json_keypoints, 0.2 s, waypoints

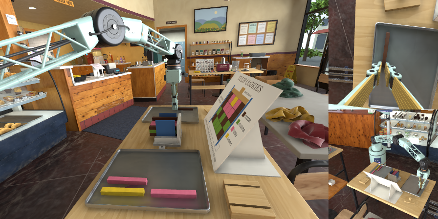R 965 532 32, 0 0 -100, -59 -80 0, 12. Base. Camera 489 -356 367, 38 86 -33, 90 -42 -5
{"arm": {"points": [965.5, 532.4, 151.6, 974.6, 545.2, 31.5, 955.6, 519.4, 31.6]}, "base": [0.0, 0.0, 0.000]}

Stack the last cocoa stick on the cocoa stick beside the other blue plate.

{"arm": {"points": [965.4, 532.3, 157.6, 974.1, 544.4, 37.5, 956.1, 520.1, 37.6]}, "base": [0.1, 0.1, 0.000]}
